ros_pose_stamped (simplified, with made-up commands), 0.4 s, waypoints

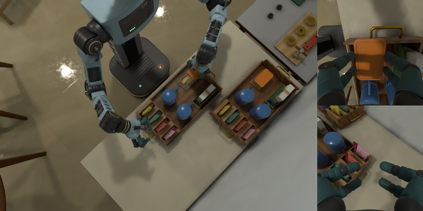R 518 -332 1003, 63 32 -71, 60 -78 19, 33, tips 19 -25 110, 19 24 109, -19 24 109, -19 -24 109. L 447 91 904, 0 1 -100, 100 -5 0, 57, tips 19 36 131, 19 -37 131, -19 -37 131, -19 36 131. Base. Camera 569 -304 2021, -11 10 -99, 70 71 -1
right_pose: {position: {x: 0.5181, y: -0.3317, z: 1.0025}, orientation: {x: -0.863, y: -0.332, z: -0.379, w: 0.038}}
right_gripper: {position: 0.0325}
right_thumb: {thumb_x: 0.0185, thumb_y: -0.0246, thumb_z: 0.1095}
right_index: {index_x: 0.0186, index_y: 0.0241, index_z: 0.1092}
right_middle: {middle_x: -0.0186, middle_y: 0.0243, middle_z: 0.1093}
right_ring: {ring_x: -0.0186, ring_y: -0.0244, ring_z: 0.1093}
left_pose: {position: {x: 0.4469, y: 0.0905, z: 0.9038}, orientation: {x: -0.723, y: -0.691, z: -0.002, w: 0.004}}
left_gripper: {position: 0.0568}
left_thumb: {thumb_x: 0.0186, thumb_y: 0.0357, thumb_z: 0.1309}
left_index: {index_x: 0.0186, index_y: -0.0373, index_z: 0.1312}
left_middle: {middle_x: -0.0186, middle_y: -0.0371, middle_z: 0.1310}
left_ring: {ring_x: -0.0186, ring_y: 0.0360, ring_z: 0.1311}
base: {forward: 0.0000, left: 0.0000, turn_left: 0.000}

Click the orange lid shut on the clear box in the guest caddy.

right_pose: {position: {x: 0.5182, y: -0.3321, z: 1.0023}, orientation: {x: -0.863, y: -0.332, z: -0.379, w: 0.038}}
right_thumb: {thumb_x: 0.0185, thumb_y: -0.0239, thumb_z: 0.1096}
right_index: {index_x: 0.0186, index_y: 0.0238, index_z: 0.1092}
right_middle: {middle_x: -0.0186, middle_y: 0.0246, middle_z: 0.1094}
right_ring: {ring_x: -0.0186, ring_y: -0.0246, ring_z: 0.1094}
left_pose: {position: {x: 0.4400, y: 0.0210, z: 0.8824}, orientation: {x: -0.709, y: -0.706, z: -0.004, w: 0.000}}
left_gripper: {position: 0.0418}
left_thumb: {thumb_x: 0.0186, thumb_y: 0.0277, thumb_z: 0.1299}
left_index: {index_x: 0.0186, index_y: -0.0231, index_z: 0.1294}
left_middle: {middle_x: -0.0186, middle_y: -0.0238, middle_z: 0.1291}
left_ring: {ring_x: -0.0186, ring_y: 0.0232, ring_z: 0.1293}
base: {forward: 0.0000, left: -0.0001, turn_left: 0.000}
